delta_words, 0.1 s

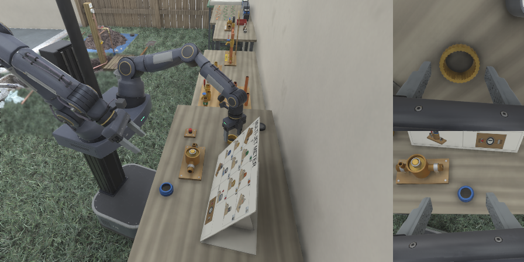R -212 557 588, 62 79 -3, -4 0 -100, 74. L 172 781 859, 0 100 0, 84 0 54, 74. Base. Camera 1673, -1 66 76, 100 1 0

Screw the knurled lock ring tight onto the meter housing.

R right 0 L left 1 down 2 away 3 tipaway 0 B500500500
